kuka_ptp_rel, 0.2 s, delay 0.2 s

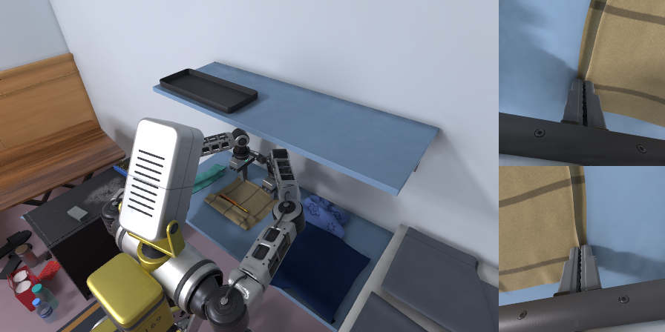R joints 96 -4 -99 42 -76 84 -44, 562 25 14, 1 9 -100, 100 -1 1, 2. L joints 89 28 -84 62 88 -93 -57, 573 193 13, 1 -4 -100, -100 1 -1, 2. Torso joints 187. Base. Camera -152 -477 873, 59 51 -63, 64 -76 -3

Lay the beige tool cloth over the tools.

R: PTP_REL {A1 0.08, A2 0.08, A3 0.02, A4 0.35, A5 0.00, A6 -0.01, A7 0.27}
R: GRIP(3.4)
L: PTP_REL {A1 0.12, A2 0.07, A3 0.07, A4 0.12, A5 0.04, A6 -0.16, A7 0.05}
L: GRIP(3.7)
